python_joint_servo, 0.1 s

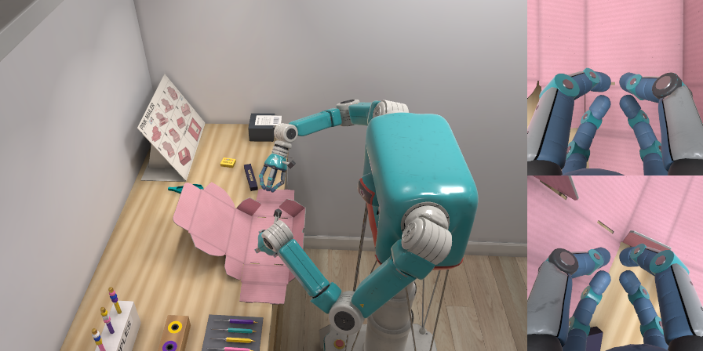R joints 19 59 -24 110 84 -58 42, 448 -262 944, 32 61 -72, 95 -27 18, 17, tips 0 -15 124, 15 0 124, 0 15 123, -15 0 123. L joints 31 10 -22 106 45 -94 83, 448 38 962, 19 -57 -80, -83 -52 18, 16, tips 0 15 123, 15 0 123, 0 -15 123, -15 0 124. Torso joints 514. Base. Camera 366 1164 2196, 5 -77 -64, -100 -3 -5
right.servo_j([0.334, 1.038, -0.426, 1.921, 1.469, -1.005, 0.727])
right.gripper.move(0.017)
right.move_thumb(0.000, -0.015, 0.124)
right.move_index(0.015, 0.000, 0.124)
right.move_middle(0.000, 0.015, 0.123)
right.move_ring(-0.015, 0.000, 0.123)
left.servo_j([0.542, 0.183, -0.379, 1.857, 0.788, -1.638, 1.451])
left.gripper.move(0.016)
left.move_thumb(0.000, 0.015, 0.123)
left.move_index(0.015, 0.000, 0.123)
left.move_middle(0.000, -0.015, 0.123)
left.move_ring(-0.015, 0.000, 0.124)
torso.move(0.514)
base.move(0.000, 0.000, 0.000)

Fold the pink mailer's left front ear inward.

right.servo_j([0.376, 1.053, -0.457, 1.970, 1.416, -1.021, 0.982])
right.move_middle(0.000, 0.015, 0.124)
left.servo_j([0.494, 0.246, -0.393, 1.957, 0.804, -1.611, 1.343])
left.gripper.move(0.017)
left.move_ring(-0.015, 0.000, 0.123)
torso.move(0.513)
